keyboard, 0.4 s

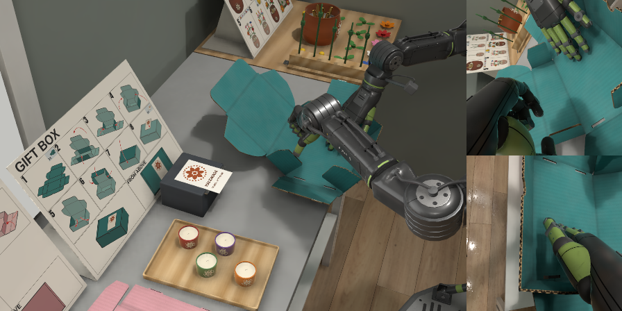R 368 921 1177, 27 94 21, -78 34 -52, 29, tips 55 104 74, 26 141 100, 1 154 101, -17 145 98, -40 125 83. L 166 834 1014, -35 93 15, -33 3 -94, 17, tips 17 -24 106, 17 -68 107, 6 -44 74, -10 -40 65, -21 -39 59. Base. Camera 948, 1 65 76, 100 -1 0

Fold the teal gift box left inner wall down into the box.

R> d1 f1 w2 x3 middle 3 0 0 L> f2 w1 x4 thumb 0 -5 -2 index 0 5 -1 middle 0 0 -2 ring 0 0 -1 little -1 0 -1
